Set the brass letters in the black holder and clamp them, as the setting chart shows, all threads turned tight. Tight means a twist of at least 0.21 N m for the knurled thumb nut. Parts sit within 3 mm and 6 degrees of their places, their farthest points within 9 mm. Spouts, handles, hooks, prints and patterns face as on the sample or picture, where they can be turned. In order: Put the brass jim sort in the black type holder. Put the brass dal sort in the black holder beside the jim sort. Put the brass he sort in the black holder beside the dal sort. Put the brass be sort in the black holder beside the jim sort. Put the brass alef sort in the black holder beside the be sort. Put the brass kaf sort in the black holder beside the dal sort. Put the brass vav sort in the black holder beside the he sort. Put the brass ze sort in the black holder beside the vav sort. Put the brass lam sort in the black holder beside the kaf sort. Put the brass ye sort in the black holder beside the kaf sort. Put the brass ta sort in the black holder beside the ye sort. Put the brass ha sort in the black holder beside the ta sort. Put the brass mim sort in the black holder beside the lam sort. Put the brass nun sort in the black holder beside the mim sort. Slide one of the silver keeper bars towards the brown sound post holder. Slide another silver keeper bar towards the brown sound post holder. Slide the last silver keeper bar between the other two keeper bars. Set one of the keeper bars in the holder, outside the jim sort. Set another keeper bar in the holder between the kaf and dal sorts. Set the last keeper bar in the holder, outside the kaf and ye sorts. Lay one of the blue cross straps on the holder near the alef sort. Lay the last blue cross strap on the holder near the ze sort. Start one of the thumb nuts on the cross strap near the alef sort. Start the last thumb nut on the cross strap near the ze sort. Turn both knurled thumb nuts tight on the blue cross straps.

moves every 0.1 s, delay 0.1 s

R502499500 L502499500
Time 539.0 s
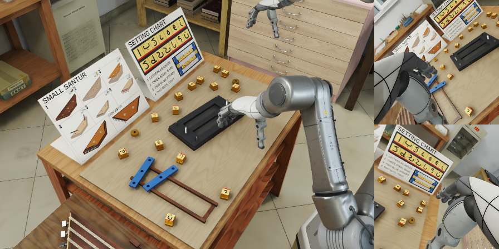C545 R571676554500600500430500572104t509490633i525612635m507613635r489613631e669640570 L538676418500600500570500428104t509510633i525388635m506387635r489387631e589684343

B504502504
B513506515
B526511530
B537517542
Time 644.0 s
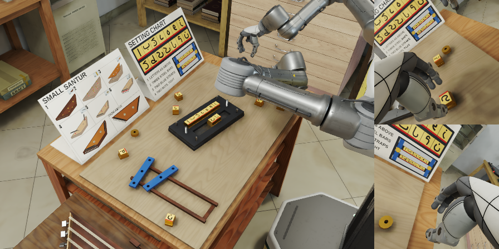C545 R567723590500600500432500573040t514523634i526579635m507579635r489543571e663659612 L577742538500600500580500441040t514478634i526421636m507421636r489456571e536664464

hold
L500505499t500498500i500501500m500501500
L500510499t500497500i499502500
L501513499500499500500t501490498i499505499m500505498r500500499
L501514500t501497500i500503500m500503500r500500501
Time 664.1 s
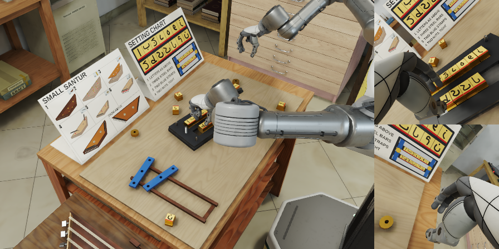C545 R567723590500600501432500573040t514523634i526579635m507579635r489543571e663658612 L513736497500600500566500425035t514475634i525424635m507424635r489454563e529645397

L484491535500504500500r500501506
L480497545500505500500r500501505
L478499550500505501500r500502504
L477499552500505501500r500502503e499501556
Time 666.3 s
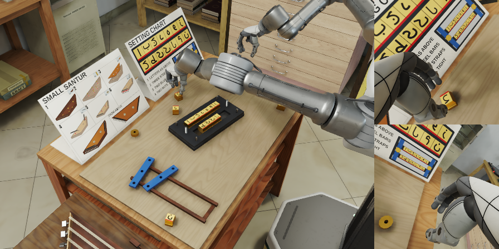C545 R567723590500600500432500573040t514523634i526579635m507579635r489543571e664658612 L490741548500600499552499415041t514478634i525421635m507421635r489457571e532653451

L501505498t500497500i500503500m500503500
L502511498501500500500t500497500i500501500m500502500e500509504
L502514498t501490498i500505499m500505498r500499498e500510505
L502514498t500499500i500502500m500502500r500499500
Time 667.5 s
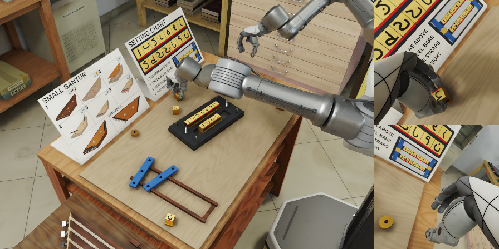C545 R567723590500600500432500573040t514523634i526579635m507579635r489543571e663658612 L490749548500600500552500415024t515471634i526431635m507431636r489457572e531658452

Lt502483495i499506498m500507497r500500497
L501498498t502477493i499509497m499510496
L501493498t502479493m499510496r500500497
L502486498t502479493i498511497m499511496r500500497
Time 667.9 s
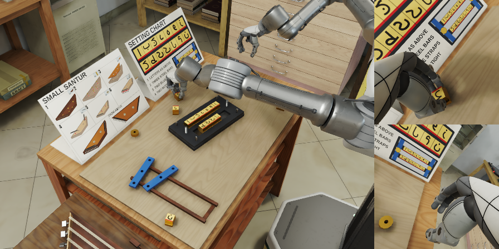C545 R566724590500600500432500573040t514523634i526579635m507579635r489543571e663658612 L490748548500600500552500415020t516468634i526431635m506431635r489457568e531657452

L503474497500502500500t502479493r500500497
L503465494500506500500t502479494r500500497
L504463487500516500500t502479494r500500497
L507470481500525500500t501479493r500499497
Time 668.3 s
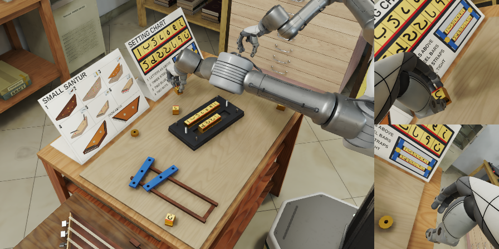C545 R567723590500600500432500573040t514523634i526579635m507579635r489543571e664658612 L491736546500600500542500409020t516468634i525431635m506432635r489456565e531649447

L508482476500532500500t501479493r500499497
L510493473500536499500t501479493
L510498471500538499500t501479493r500499498
L509498471500540499500t501479493e494535488
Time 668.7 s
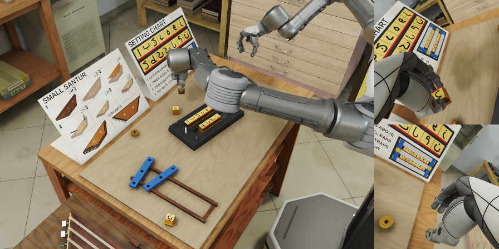C545 R566723590500600500432500573040t514523634i526579635m507579635r489543571e664658612 L494732536499600500492500400020t516468634i525431635m506432635r489455562e526659433

L510499471500540499500t501479493r500499499e497528499
L511499471500540499500t501479493r499498499e498523508
L511499471499540499500t501479493e501519513
L510500471499540499500t501479493e502515519
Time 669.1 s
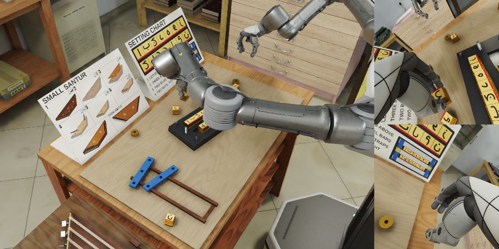C545 R567723590500600500432500573040t514523634i526579635m507579635r489543571e664658612 L498731524499600501437500422020t516468634i525431635m506432635r489453560e525667432

L510500471499540499500t501479493e503511521
L510500471499540499500t501479493e504509521
L511500472499540499500t500479493e504507521
L511500471499540500500t500479493e503504516
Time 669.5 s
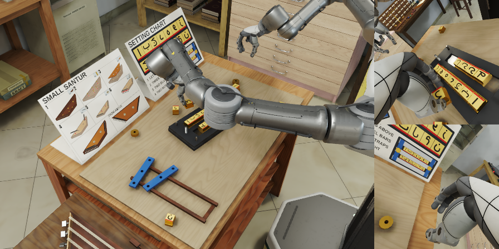C545 R566723590500600500432500573040t514523634i526579635m507579635r489543571e663658612 L502731511500600502402500478020t516468634i525431635m506432635r488453560e525670437

L511499471498540500500t500479493e503502513
L510499471498540500500t500479493e502503509
L510499472499540500500t500479493e501492506
L510500471498539500500t500479493e502479503
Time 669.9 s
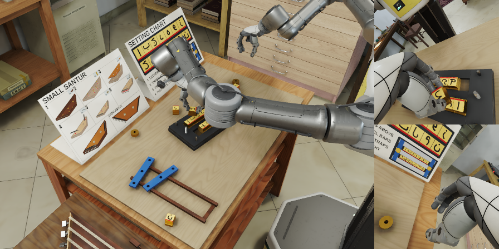C545 R566724590500600500432500573040t514523634i526579635m507579635r489543571e663658612 L506732499500600502407500536020t516468634i525431635m506432635r488453560e526669437

L510499473498536500500t500479493e502473503
L509501476499532500500t500479493e502477500
L506507482499524500500t500479493e502486502
L503512488499514500500t500479493e501497504
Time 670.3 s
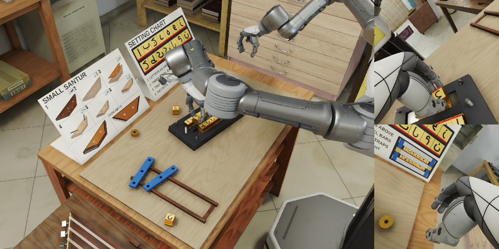C545 R567723590500600500432500573040t514523634i526579635m507579635r489543571e664658612 L509734490500600500429500571020t516468634i525431635m506432635r488453560e526658436

L502513494499506500500t500479493
L501510497t499479493m500510496
L501505499t499479493
Lt499479493
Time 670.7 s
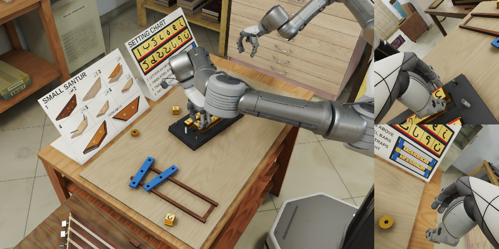C545 R566724590500600500432500573040t514523634i526579635m507579635r489543571e663658612 L509738490501600500432501573020t516468634i525431635m506432635r488453560e526660436

Lt499479493
Lt499479493
Lt499479493
Lt499479493
Lt499479493
Lt499479493
Lt499479493
Lt499479493
Lt499479493
Lt498479493
L500499500500501500500t498479493
L500500500500503500500t498479493
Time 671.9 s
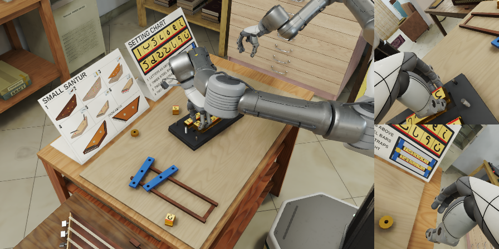C545 R567723590500600500432500573040t514523634i526579635m507579635r489543571e663658612 L509738490501600499432501573020t516468634i525431635m507432635r488453560e526660436

L501502500t498479493
L501504500t498479493
L501504499501501501500t498479493
L501504499t498479493
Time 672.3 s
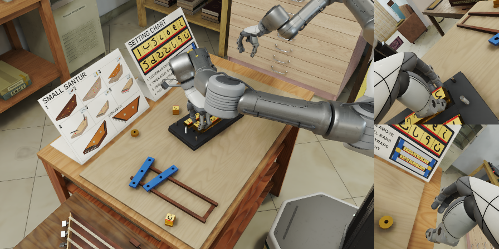C545 R566723590500600500432500573040t514523634i526579635m507579635r489543571e663658612 L509740490500600500434500575020t516468634i525431635m507432635r488453560e526661437

L502504499t498479493
L502505500t498479493
L501505500t498479493
L501504499t498479493
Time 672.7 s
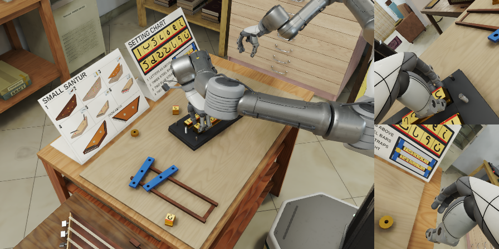C545 R567723590500600500432500573040t514523634i526579635m507579635r489543571e663658612 L510742491500600500434500575020t516468634i525431635m507432635r488453560e526663437

L501503499t498479493
L501503499t498479493
L500504499t497479493i499511496
L500505499t497479493
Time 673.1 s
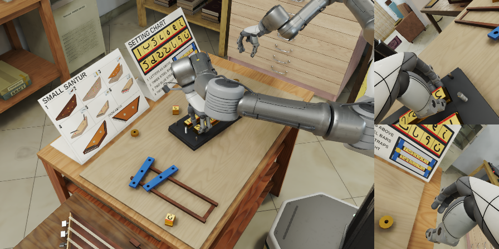C545 R567723590500600501432500573040t514523634i526579635m507579635r489543571e663658612 L510744490500600500434500575020t516468634i525431635m507431635r488453560e526664437

L501503499t497479493
L501501499t497480493i499511497
Lt497479493
Lt497479493
